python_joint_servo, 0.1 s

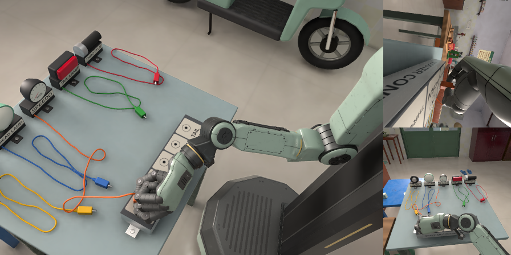R joints -19 -10 116 47 -51 -115, 521 276 66, 84 26 -48, -24 97 10, 3, tips 18 41 127, 24 71 131, 8 54 76, -14 51 67. Torso joints 654. Base. Camera 407 544 827, 3 -56 -83, -96 -24 13
arm.servo_j([-0.332, -0.169, 2.031, 0.822, -0.896, -2.006])
arm.gripper.move(0.003)
arm.move_thumb(0.018, 0.041, 0.127)
arm.move_index(0.024, 0.071, 0.131)
arm.move_middle(0.008, 0.054, 0.076)
arm.move_ring(-0.014, 0.051, 0.067)
torso.move(0.654)
base.move(0.000, 0.000, 0.000)

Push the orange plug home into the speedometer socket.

arm.servo_j([-0.330, -0.168, 1.994, 0.835, -0.883, -2.035])
arm.gripper.move(0.000)
arm.move_thumb(0.024, 0.058, 0.119)
arm.move_index(0.028, 0.052, 0.120)
arm.move_middle(0.008, 0.054, 0.075)
torso.move(0.653)
